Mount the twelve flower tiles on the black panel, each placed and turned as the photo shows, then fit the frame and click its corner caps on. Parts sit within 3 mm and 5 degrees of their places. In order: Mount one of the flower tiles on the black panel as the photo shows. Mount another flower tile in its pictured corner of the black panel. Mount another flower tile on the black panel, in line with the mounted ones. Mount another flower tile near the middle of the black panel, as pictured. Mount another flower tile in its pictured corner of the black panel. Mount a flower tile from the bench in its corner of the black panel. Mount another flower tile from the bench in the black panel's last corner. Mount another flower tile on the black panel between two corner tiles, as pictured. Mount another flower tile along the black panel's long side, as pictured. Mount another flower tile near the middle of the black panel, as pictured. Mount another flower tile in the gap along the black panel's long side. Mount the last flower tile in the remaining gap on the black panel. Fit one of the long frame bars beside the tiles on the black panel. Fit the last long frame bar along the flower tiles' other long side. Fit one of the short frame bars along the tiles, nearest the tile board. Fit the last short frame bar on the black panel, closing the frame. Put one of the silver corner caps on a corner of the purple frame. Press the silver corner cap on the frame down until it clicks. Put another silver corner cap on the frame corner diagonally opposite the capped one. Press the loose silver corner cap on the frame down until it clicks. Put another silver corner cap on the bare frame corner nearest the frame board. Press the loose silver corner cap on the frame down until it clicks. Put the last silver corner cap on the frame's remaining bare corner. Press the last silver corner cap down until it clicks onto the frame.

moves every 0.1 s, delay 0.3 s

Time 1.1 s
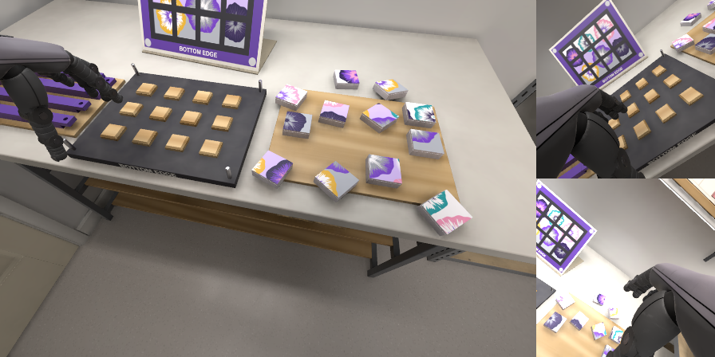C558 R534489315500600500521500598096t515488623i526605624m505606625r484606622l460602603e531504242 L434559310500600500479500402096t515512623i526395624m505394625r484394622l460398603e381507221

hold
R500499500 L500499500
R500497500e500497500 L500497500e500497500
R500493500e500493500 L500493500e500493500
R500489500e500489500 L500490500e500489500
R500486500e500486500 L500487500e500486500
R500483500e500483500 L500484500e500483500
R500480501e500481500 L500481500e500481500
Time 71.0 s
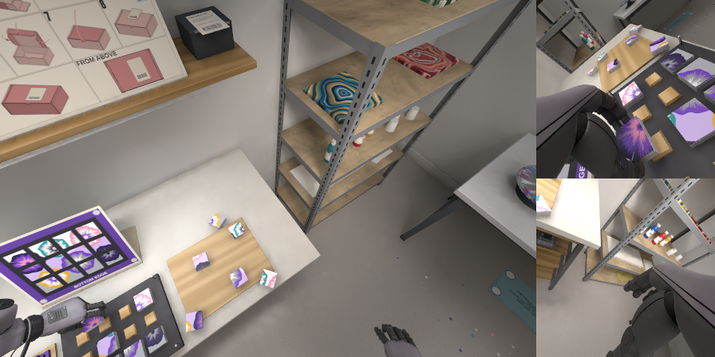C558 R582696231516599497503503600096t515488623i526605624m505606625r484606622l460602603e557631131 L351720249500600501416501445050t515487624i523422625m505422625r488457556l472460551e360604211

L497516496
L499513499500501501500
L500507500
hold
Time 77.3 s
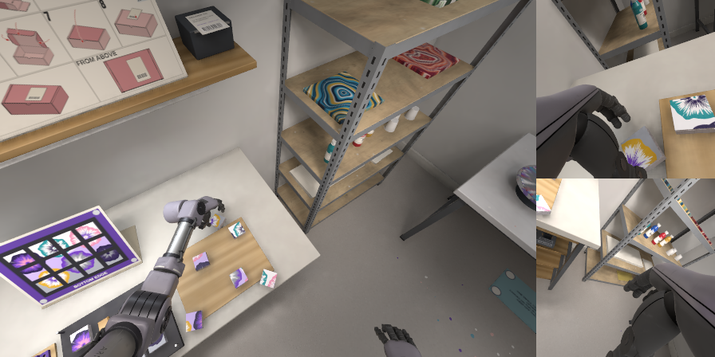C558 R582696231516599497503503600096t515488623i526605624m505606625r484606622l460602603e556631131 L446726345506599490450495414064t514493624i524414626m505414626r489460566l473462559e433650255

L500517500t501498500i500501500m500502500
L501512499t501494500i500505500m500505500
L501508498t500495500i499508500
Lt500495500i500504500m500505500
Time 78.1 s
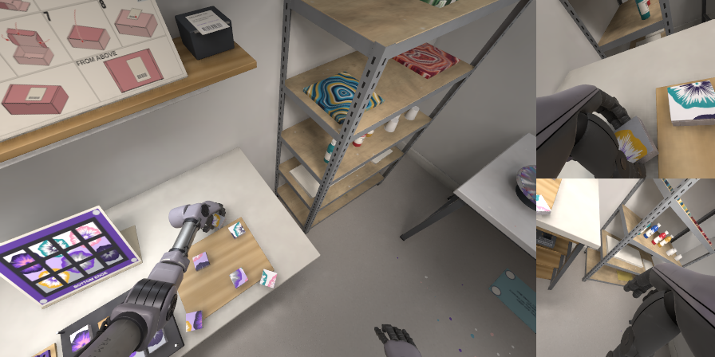C558 R582696231516599497503503600096t515488623i526605624m505606625r484606622l460602603e556631131 L446736345507599490454494412053t515488624i524420626m505420626r489460566l473462559e436647260

Lt502468493i499514498m500514496
L500499500t503471494r500500497l500500497
L500492500i499515498r500500497
L500484500t503476495i499514498l500500498
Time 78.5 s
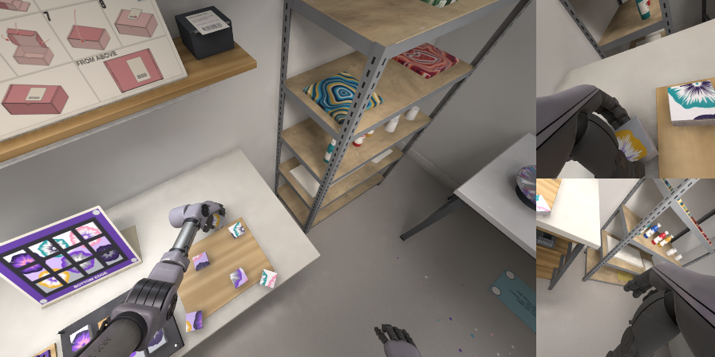C558 R582696231516599497503503600096t515488623i526605624m505606625r484606622l460602603e556632131 L446736345507599490454494412050t514486624i523421625m505421625r489460564l473462558e436647260

L498474497500501500500t502479496i499512498m500511497r500500497l500500498
L494469491500504500500t502481497i499510499m500510498r500500497l500500498
L487471478501510501500t501483498i499509499m500509499l500500498
L479478466501515501500t501484498i499508499m500508499r500499497l500499498
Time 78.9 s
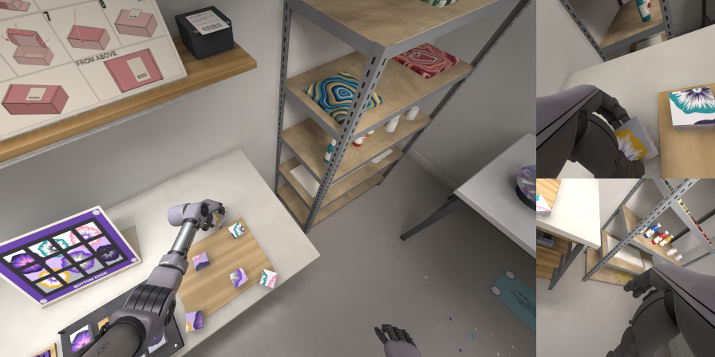C558 R582696231516599497503503600096t515488623i526605624m505606625r484606622l460602603e556632131 L446730345507599490453494412049t515486624i523421625m505421625r489460561l473462555e434649255

L473490454500520500500t501485498l500499498
L468497448500523499500t502486498i499507499m500507498l500499498
L465500443501525499500r500499499
L466501444501525500500r500498499l500499499
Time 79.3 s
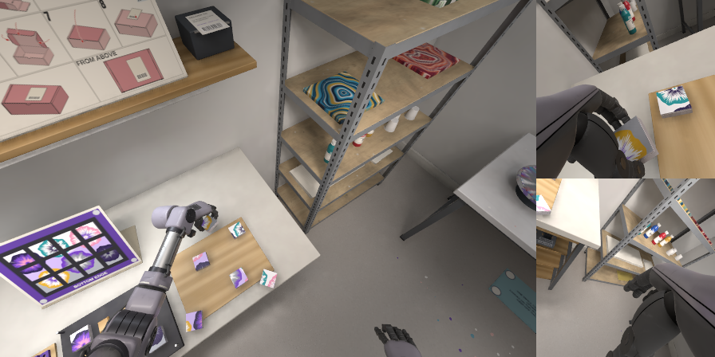C558 R582696231516599497503503600096t515488623i526605624m505606625r484606622l460602603e557631131 L438720332503599490437494423050t515486624i523421625m505421626r488459557l473462553e421653241

L466501444501526500500t501485498
L466501444501525499500t501483498i499508499m500508499l500499499
L466501444500525499500
L466501444500525499500
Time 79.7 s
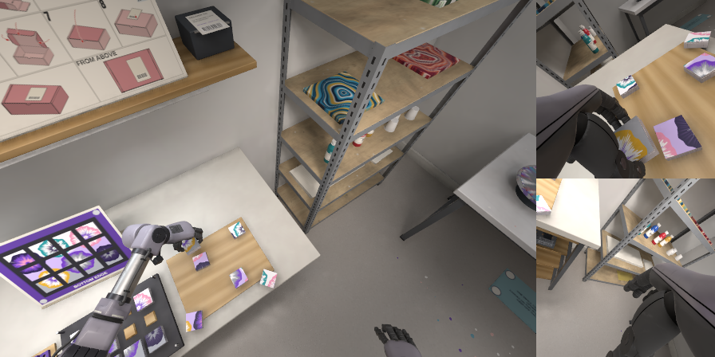C558 R582696231516599497503503600096t515488623i526605624m505606625r484606622l460602603e557631131 L424720309499600492413495450050t515487624i523422625m505421625r488457556l472461551e400648226

L465500444501525499500m500508498
L465500444501525499500
L465501445500524499500t501484498
L466501445500524499500
